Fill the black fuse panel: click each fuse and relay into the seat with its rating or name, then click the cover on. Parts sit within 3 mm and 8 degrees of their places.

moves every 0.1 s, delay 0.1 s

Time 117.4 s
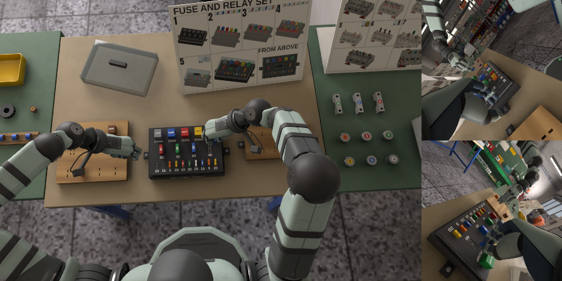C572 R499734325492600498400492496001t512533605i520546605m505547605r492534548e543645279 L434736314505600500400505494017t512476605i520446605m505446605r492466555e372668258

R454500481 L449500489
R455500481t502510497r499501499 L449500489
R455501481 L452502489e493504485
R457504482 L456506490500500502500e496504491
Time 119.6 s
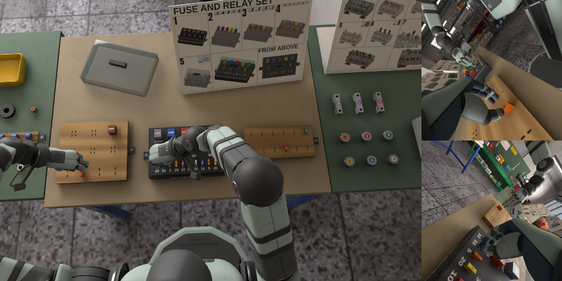C572 R462741311492600499400492496001t513533605i520546605m505547605r491536547e520647278 L397742306504600500400504494017t512476605i520446605m505446605r492466555e364673243

R503503500500505503500 L501504498
R502504499 L501505498499500500500
R501504499500501499500 L501506498
R501506499500500496500 L501505499
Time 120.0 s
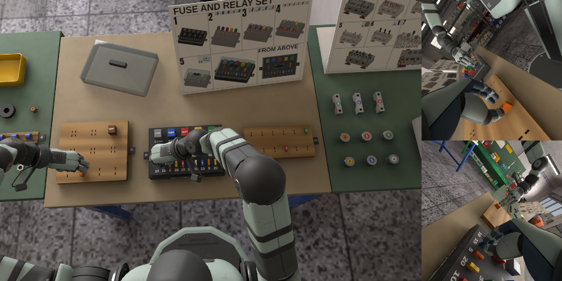C572 R462743311489599499401489501000t512534604i519546605m506547605r491536547e521647279 L397744306504600499400504494017t512476605i520446605m505446605r492466555e364673244

R501506499500500495500 L501504499
R502505499
hold
hold
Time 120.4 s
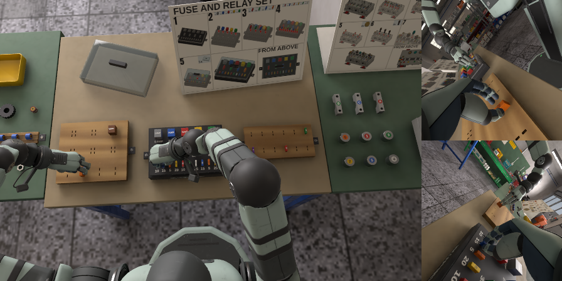C572 R462744311494600499400494501000t512534604i519546605m506547605r491536547e519647278 L397746305504600499400504494017t512476605i520446605m505446605r492466555e364674244

hold
R502506498500500498500t503520491i498489495m499490495 L501502499
R502508498500500496500t504522490i498488495m499489495 L500504499
R503509499 L500506499
